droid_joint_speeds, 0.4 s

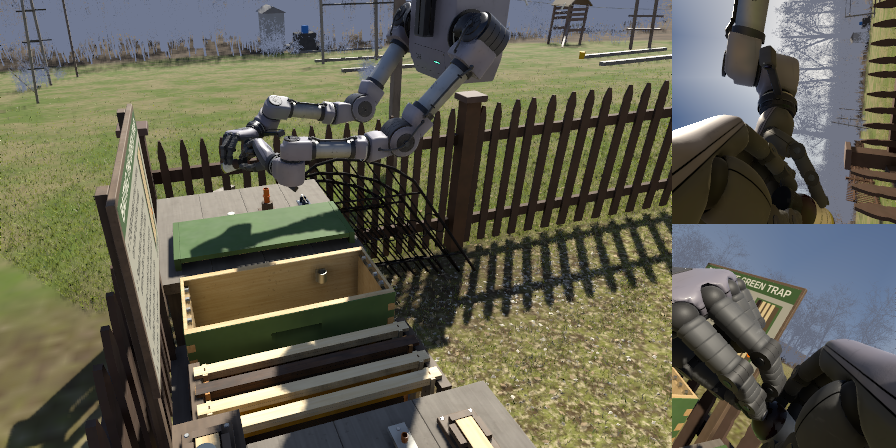R joints 33 -10 69 49 -44 -50, 715 -23 245, 45 48 -76, 64 42 64, 26, tips 16 24 125, 22 65 126, 5 65 125, -12 43 56, -28 41 51. L joints 36 -3 58 87 -65 -134, 684 3 254, 73 -57 -38, 31 77 -55, 14, tips 13 -32 124, 22 -61 125, 5 -62 125, -11 -40 60, -27 -38 55. Torso joints 606. Base. Camera 854 1430 783, -27 -84 -47, -95 31 -1

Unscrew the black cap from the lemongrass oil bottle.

[-0.18, 0.12, -0.07, 1.34, 0.49, -0.95, 0.89, 0.000, 0.000, 0.000, 0.000, 0.000, 0.000, 0.000, 0.000, 0.000, 0.000, 0.000, 0.000, 0.000, 0.000, 0.000, -0.43, -0.10, 0.34, 0.68, 0.96, 0.95, 1.00, 0.003, 0.001, 0.000, 0.000, 0.000, 0.000, 0.000, 0.000, 0.000, 0.000, -0.002, -0.002, 0.000, -0.002, -0.007, 0.000, 0.000, 0.000, 0.000]
